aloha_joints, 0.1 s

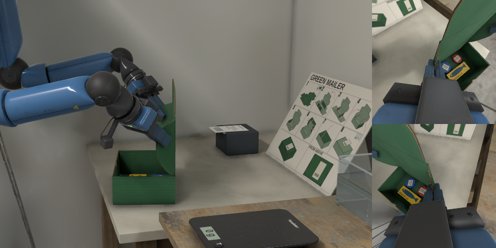R joints 15 -6 110 39 -72 -54, 518 -192 1024, 61 47 -64, 61 -79 0, 7. L joints -2 -2 105 36 -67 -48, 539 76 1024, 52 -56 -64, -73 -68 0, 7. Torso joints 830. Base. Camera 418 -1517 1379, 11 97 -23, 99 -12 0
[-0.043, -0.032, 1.833, 0.623, -1.174, -0.835, 0.07, 0.258, -0.112, 1.918, 0.689, -1.261, -0.945, 0.07, 0.830, 0.000, 0.000, 0.000]

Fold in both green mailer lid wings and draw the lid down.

[-0.193, -0.113, 1.909, 0.329, -0.981, -0.424, 0.00, 0.102, -0.214, 2.008, 0.424, -1.025, -0.556, 0.00, 0.830, 0.000, 0.000, 0.000]
